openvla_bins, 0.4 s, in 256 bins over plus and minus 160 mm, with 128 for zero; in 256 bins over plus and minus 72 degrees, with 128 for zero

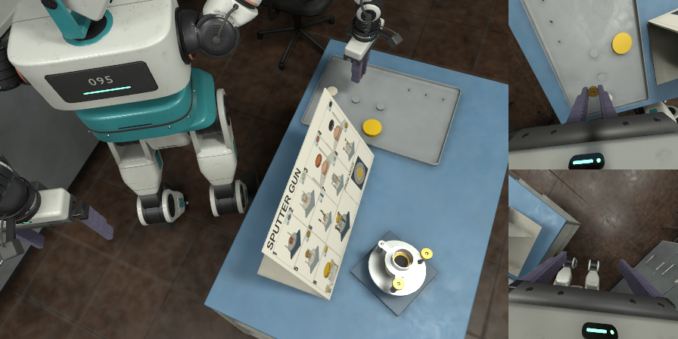R -349 129 844, 11 44 89, -99 13 6, 128. L 299 -273 1253, 12 43 90, -55 78 -30, 24. Base. Camera 1127, -12 -43 -89

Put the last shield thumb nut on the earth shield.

128 128 128 128 128 128 255 151 190 74 122 107 84 0 128 128 128
